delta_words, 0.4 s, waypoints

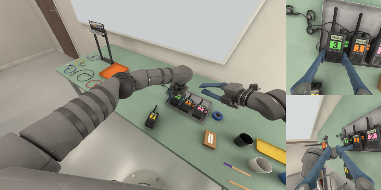R 317 394 400, -36 49 79, 47 83 -30, 19. L 223 589 475, 7 99 8, 78 0 -62, 54. Camera 625, 0 74 67, 100 0 0

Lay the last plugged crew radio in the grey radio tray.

R right 0 L down 6 tipaway 0 close 10
